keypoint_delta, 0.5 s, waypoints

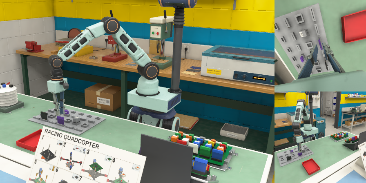R -416 649 1570, 2 100 0, -48 1 -88, 22. Base. Camera 744, 1 32 95, 100 -2 0

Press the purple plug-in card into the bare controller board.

R500506501498499499498499499 B500500500
